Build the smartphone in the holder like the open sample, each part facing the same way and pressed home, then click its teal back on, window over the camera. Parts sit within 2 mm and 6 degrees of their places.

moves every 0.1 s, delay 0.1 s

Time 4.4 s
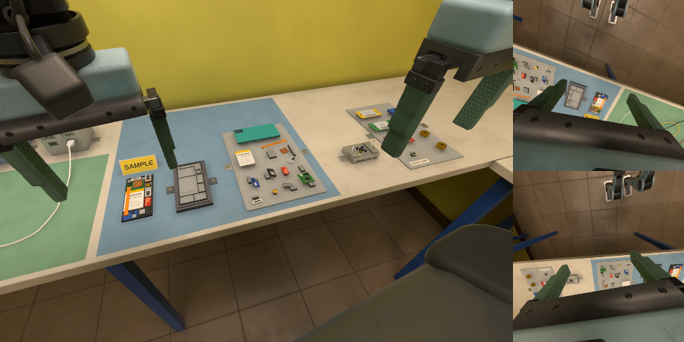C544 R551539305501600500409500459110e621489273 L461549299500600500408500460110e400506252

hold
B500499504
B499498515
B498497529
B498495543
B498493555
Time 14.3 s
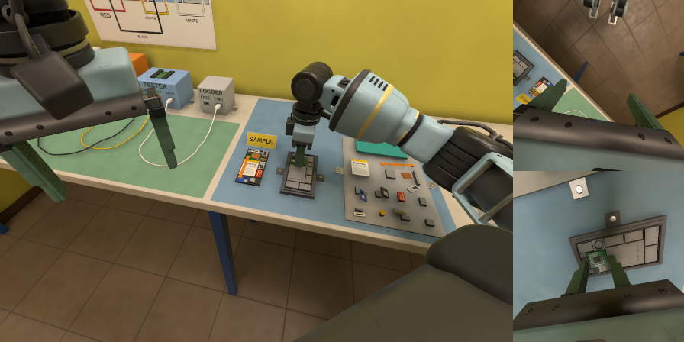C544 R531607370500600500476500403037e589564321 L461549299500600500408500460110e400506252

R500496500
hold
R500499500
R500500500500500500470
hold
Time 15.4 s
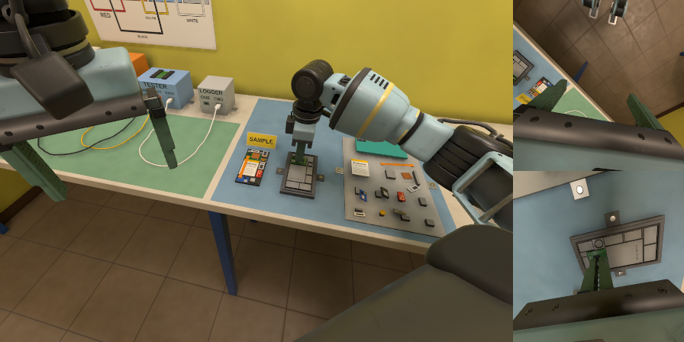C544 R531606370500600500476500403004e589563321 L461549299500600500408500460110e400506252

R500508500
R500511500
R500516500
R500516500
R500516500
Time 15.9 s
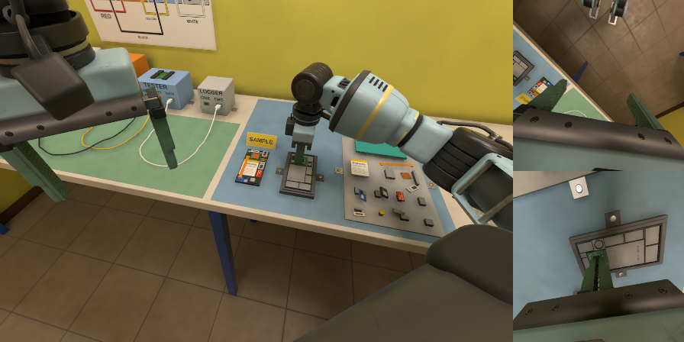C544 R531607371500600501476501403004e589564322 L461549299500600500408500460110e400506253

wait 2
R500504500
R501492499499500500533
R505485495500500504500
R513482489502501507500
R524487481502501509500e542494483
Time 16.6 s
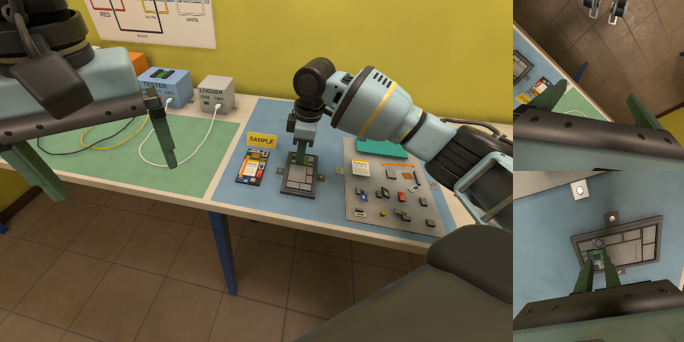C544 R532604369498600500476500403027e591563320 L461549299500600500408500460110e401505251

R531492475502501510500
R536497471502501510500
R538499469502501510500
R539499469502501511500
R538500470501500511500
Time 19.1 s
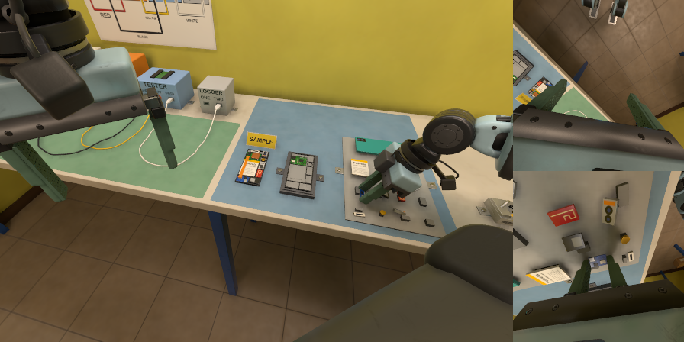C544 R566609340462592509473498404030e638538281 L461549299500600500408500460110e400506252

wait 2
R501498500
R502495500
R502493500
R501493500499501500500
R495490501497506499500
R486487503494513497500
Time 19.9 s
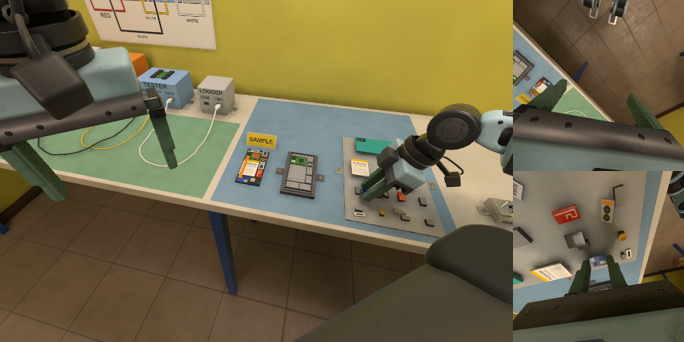C544 R566606340463592508471497404030e638536281 L461549299500600500408500460110e400506252

R476486505491522495500
R469487506489530494500
R465491507488534494500e472537537
R463496507488537493500
R462498507489539492500
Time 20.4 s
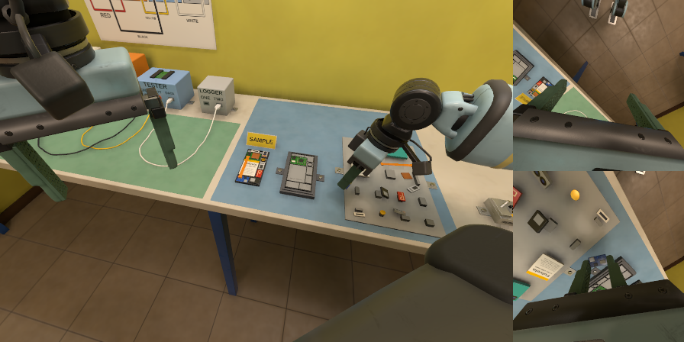C544 R551600343475597506429486431030e630551294 L461549299500600500408500460110e400506252

R460500507490542491500
R459502508491544491500
R459507508493543490500
R465511506495537491500e454507524
R475513504498527494500e470498515
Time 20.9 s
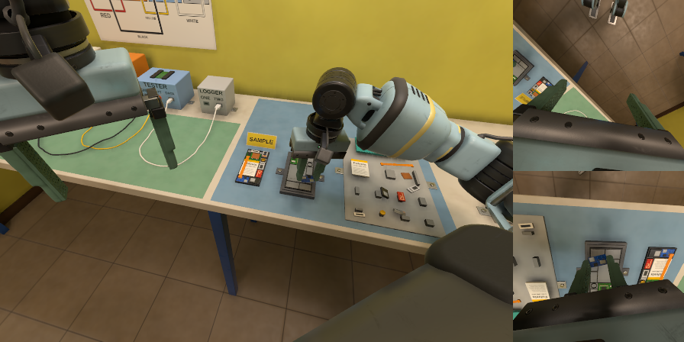C544 R530602347495600500400495503030e603566314 L461549299500600500408500460110e400506252

R486511503500516497500
R494508501500507499500
hold
hold
R500500499
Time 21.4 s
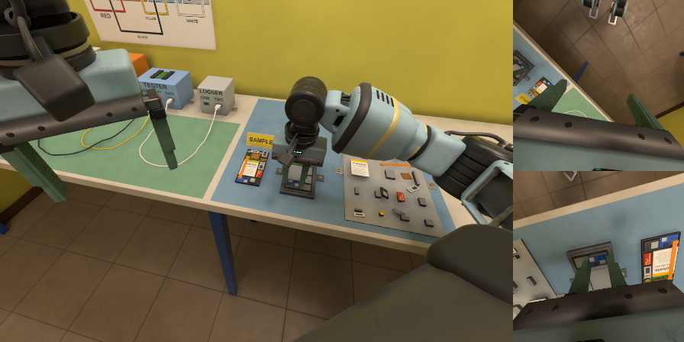C544 R524606348500600500403500524030e593566318 L461549299500600500408500460110e400506252

hold
hold
R500502500500499500500
R499503500
R499503500
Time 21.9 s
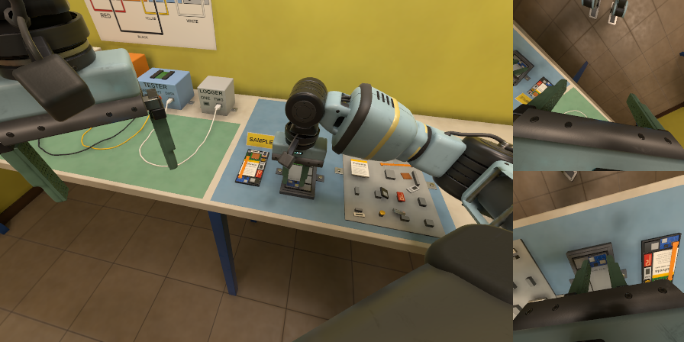C544 R524607348500600500403500523030e594567318 L461549299500600500408500460110e400506252

R500503500
R500502500
R500501500500500500510
R500501500500500500506
hold
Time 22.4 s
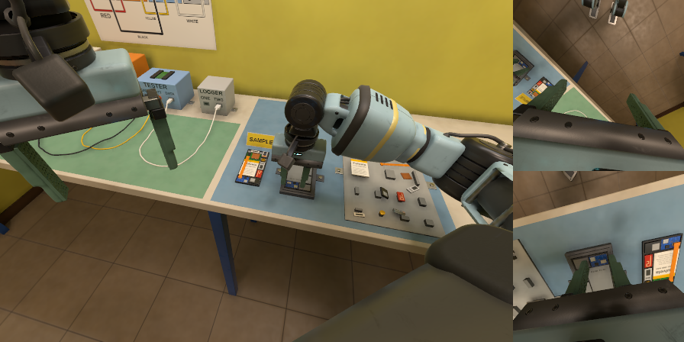C544 R524607348500600500403500523038e593567318 L461549299500600500408500460110e400506252

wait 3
R500498500
R500496500
R499497499
R499499498
R500500498
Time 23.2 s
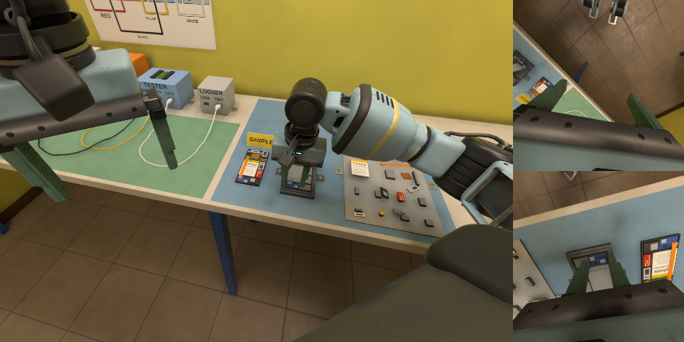C544 R524606348500600500403500523036e593567318 L461549299500600500408500460110e400506252

hold
hold
R500500500500500500471
hold
hold
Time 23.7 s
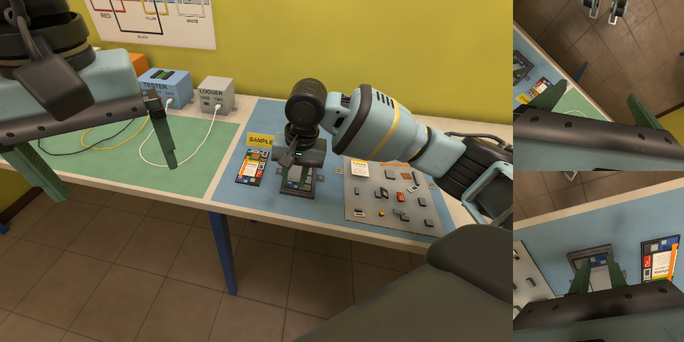C544 R524606348500600500403500523023e594567318 L461549299500600500408500460110e400506252

hold
hold
R500504500
R500508500
R500512500
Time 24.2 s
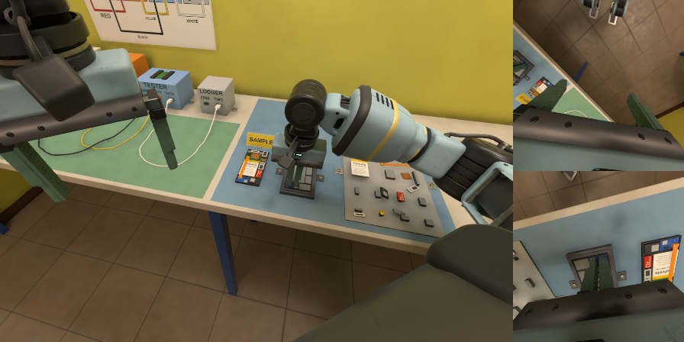C544 R524607348500600500403500523004e594567318 L461549299500600500408500460110e400506252

R500517500
R500517500
hold
hold
hold
R500504500
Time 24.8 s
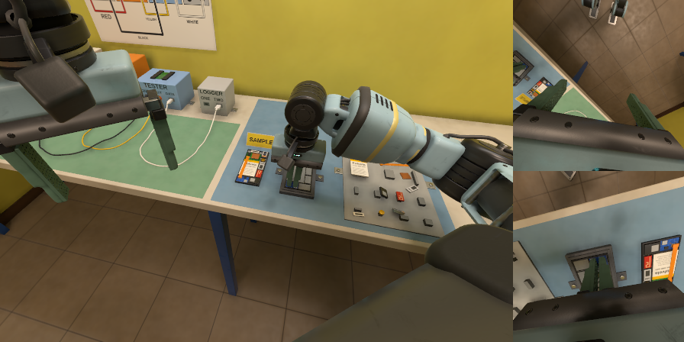C544 R524607348499600501403499523004e594568319 L461549299500600500408500460110e400506253

R501493499499500499528
R507486496500499500500
R515484491500498500500
R529491484500497500500
R542498477
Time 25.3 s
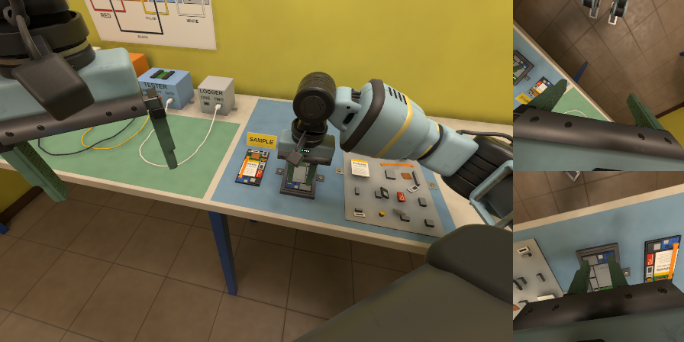C544 R528602345500600500402500521032e596566318 L461549299500600500408500460110e400506252

R550501473500498500500e554484471
R551501472500497500500e555477466
R546505474499497500500
R539509478499497500500
R528512485500497500500
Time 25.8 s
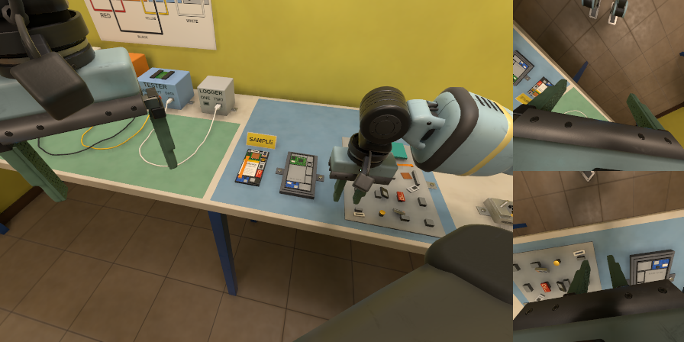C544 R554604331500600500401500516032e622556302 L461549299500600500408500460110e400506252

R517511490500498500500
R508507496
hold
hold
hold
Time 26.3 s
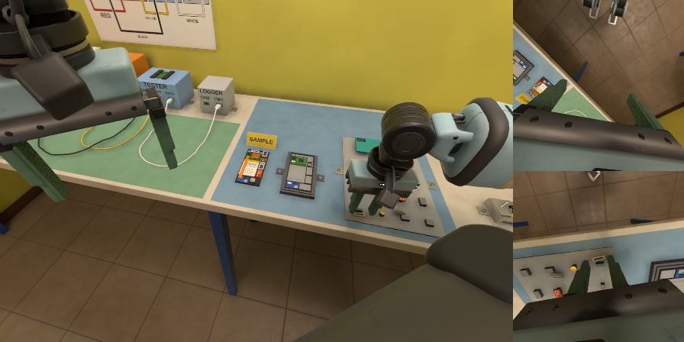C544 R560607327500600500401500514032e630551294 L461549299500600500408500460110e400506252

R500504500
R500508500
R499507500
R499505500
hold
hold
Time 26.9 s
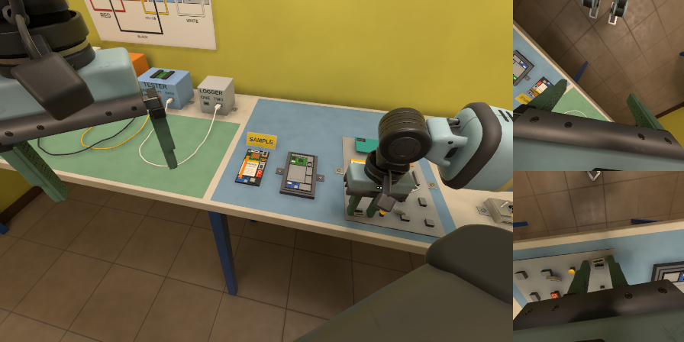C544 R560610327500600500401500514032e630552294 L461549299500600500408500460110e400506252

R500500500500500500487
hold
hold
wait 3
R500497500
R500494500
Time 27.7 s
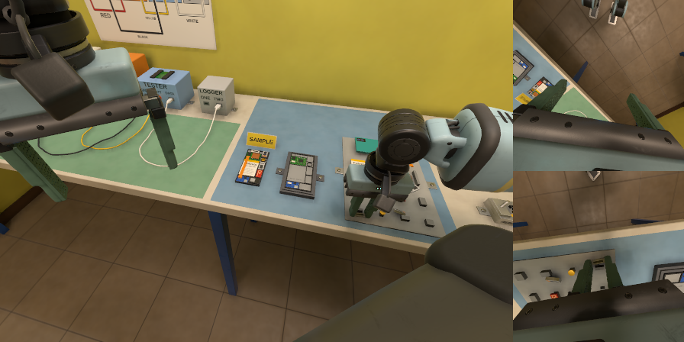C544 R560610327500600500401500514023e630552294 L461549299500600500408500460110e400506252

R500493500
R500493501
R497490507
R491487515500502500500
R483485528
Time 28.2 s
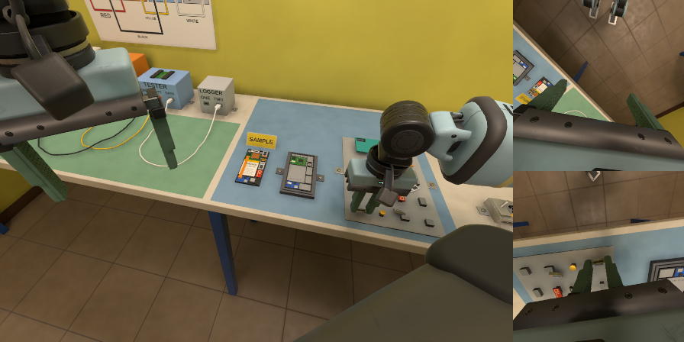C544 R559606328500600500401500514023e629552295 L461549299500600500408500460110e400506252

R476486541500502500500
R471492551500503500500
R468497555500503499500e453514535
R468500555500502499500
R469500554501502500500
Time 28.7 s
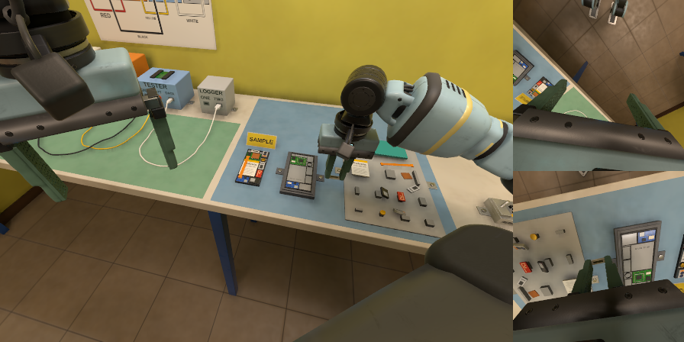C544 R547601351500600499402500519023e610560311 L461549299500600500408500460110e400506252

R473504548501502500500
R478507540502503500500
R484510529
R491512518501502500500
R496511508
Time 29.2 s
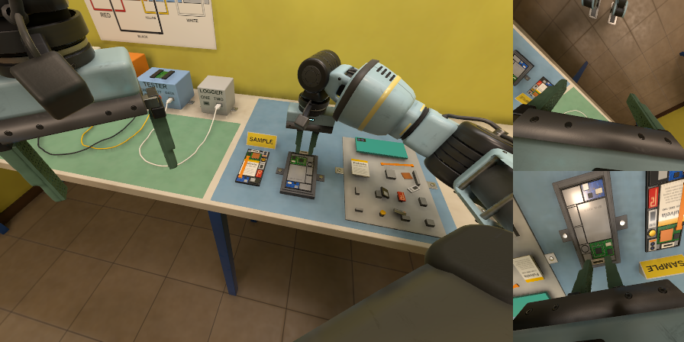C544 R533603374500600499403500522023e588562322 L461549299500600500408500460110e400505252

R499508502
R500504500
hold
hold
R500502500
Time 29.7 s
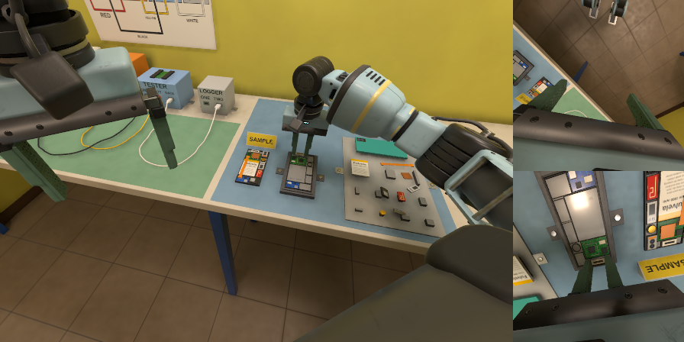C544 R532606376500600500403500524023e586563322 L461549299500600500408500460110e400506252

R500504500
hold
hold
R500501499
R500501499500500500510
R500501499500500500506
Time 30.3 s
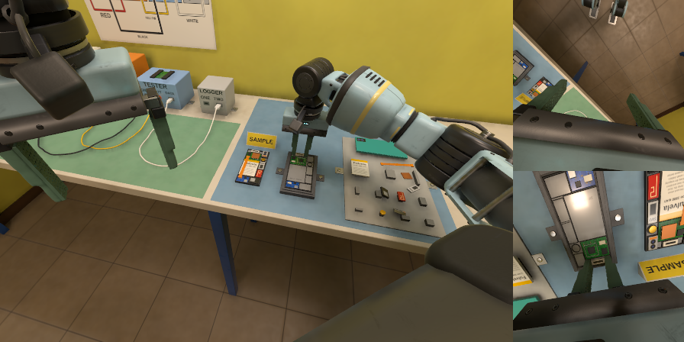C544 R532607376500600500403500524023e586564322 L461549299500600500408500460110e400506252

hold
hold
hold
hold
R500496500
R501491499500499500491
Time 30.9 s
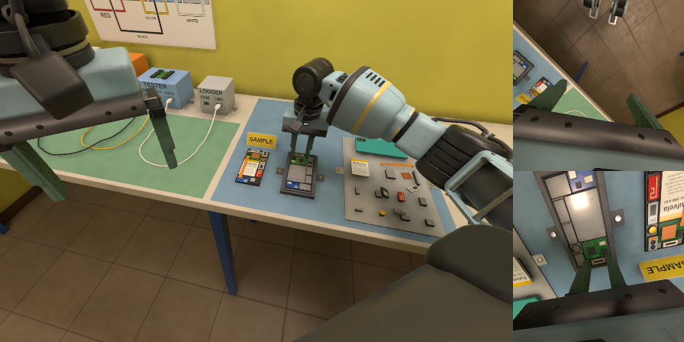C544 R532607376500600500403500523029e586564322 L461549299500600500408500460110e400506252

R504487494500493500500
R510486487500486500500
R520490476500480500500e531494490
R529496466500475500500e544494483
R534499460500472500500
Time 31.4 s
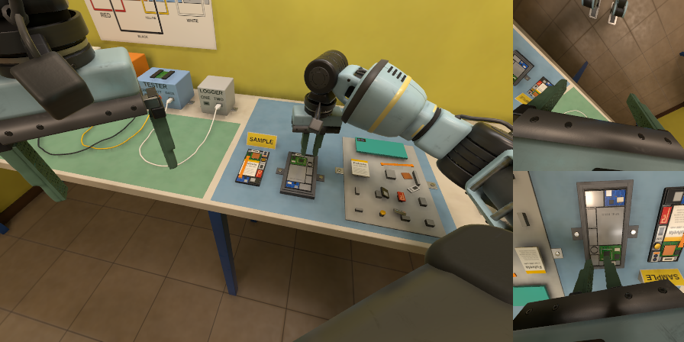C544 R539601368500600500400500500020e594561320 L461549299500600500408500460110e400506252

R535500458500471500500
R535500457499470500500
R535501457499469500500
R535501458500469500500
R534501459500470500500
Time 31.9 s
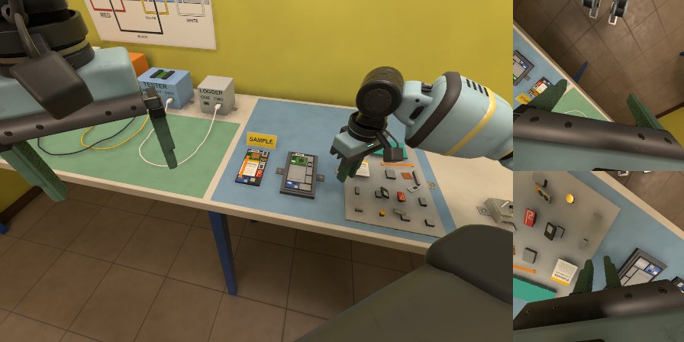C544 R557601345500600501415500447020e619556305 L461549299500600500408500460110e400506252

R531503461499472499500
R527506466499474499500
R520510476499479500500
R513511486499484500500
R506507494
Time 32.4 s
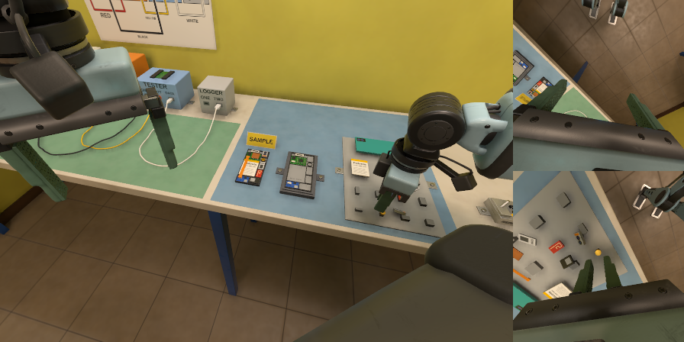C544 R571604327500600500448500414020e635543287 L461549299500600500408500460110e400506252

R501502499500498500500
hold
R500500500500500500500
R500501500
R500504500
R500507500
R500507500
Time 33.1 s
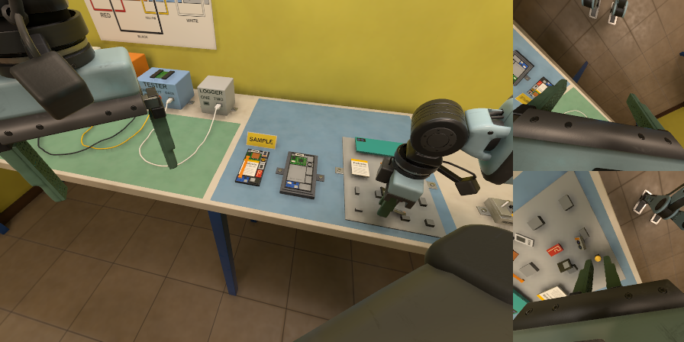C544 R572606326500600500453500412020e636542285 L461549299500600500408500460110e400506252

R500504500
R500502500
hold
hold
R500500500500500500489
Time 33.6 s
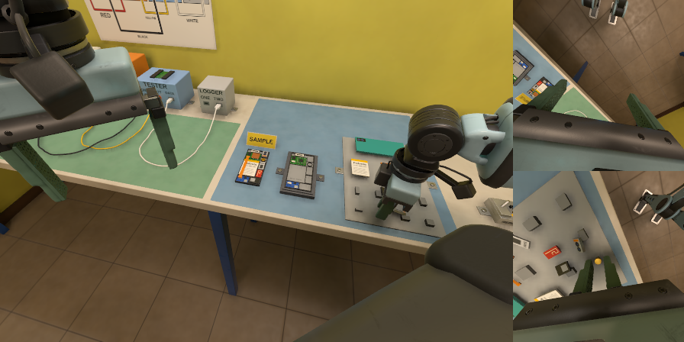C544 R572608326500600500453500412020e636542285 L461549299500600500408500460110e400506252

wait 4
R500500500500500500497
hold
hold
R500495500
R499491501
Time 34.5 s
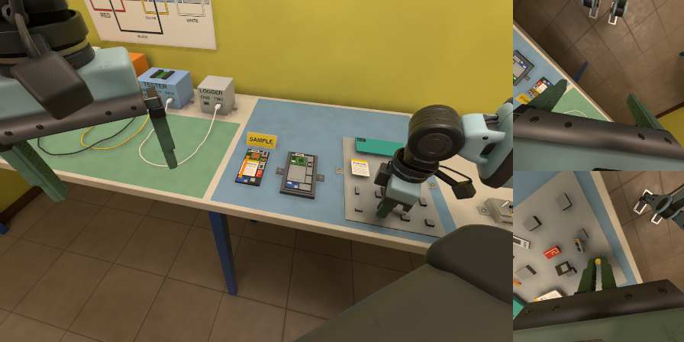C544 R572608326500600500453500412010e636542285 L461549299500600500408500460110e400506252

R495487505500498500500
R489486512500496500500
R478488524500494500500
R468491535500494500500e469527539
R463496541500494500500
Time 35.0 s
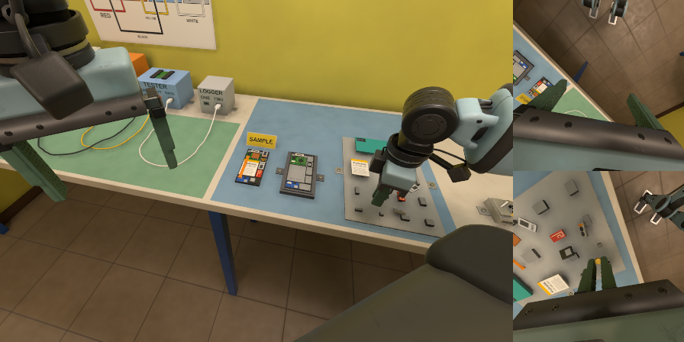C544 R567602332500600500457500410010e632547291 L461549299500600500408500460110e400506252

R462498543500494500500
R462501542500494500500
R463501541501494500500
R466503537501494500500
R471506533501495500500
